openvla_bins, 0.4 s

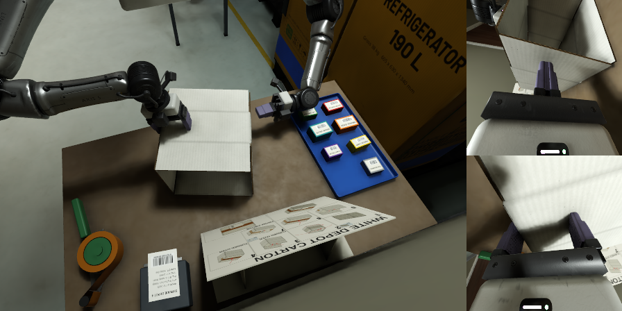R -175 -90 757, 20 48 85, 98 -9 -18, 81. L 94 -149 887, -94 28 -18, -2 49 87, 0. Base. Camera 808, 2 -49 -87

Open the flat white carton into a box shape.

128 128 128 128 128 128 218 106 126 129 128 119 112 1 128 128 128
